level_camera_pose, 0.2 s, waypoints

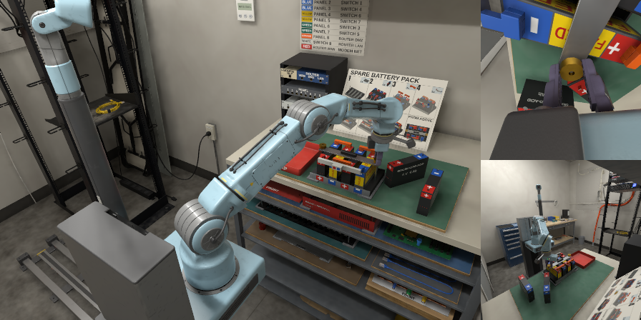R 424 705 1016, 0 100 0, 16 0 99, 25. Base. Camera 836, -5 54 84, 100 9 0
R606676504500600500516500599025 B500500500

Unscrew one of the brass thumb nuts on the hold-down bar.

R606676504500600499514501599000
